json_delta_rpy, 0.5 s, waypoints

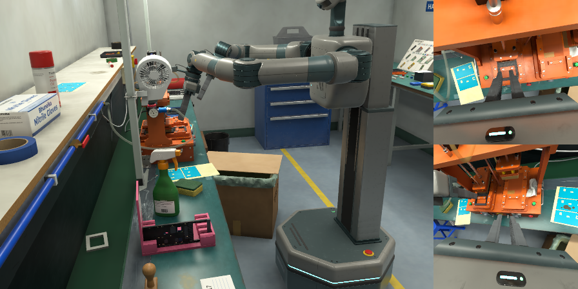R 641 -208 223, 51 30 -81, -1 -94 -35, 23. L 743 -27 177, 32 1 -95, 0 -100 -1, 20. Base. Camera 784 1658 632, -11 -94 -33, -99 13 -3

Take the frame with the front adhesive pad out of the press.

{"right": {"position": {"x": -89.6, "y": 70.0, "z": 50.2}, "rotation": {"roll": 18.6, "pitch": 0.2, "yaw": 0.3}, "grip": 0.22}, "left": {"position": {"x": 0.8, "y": -6.7, "z": 0.1}, "rotation": {"roll": 0.0, "pitch": 0.4, "yaw": 0.0}}, "base": {"forward": 0.1, "left": 0.0, "turn_left": 0.0}}
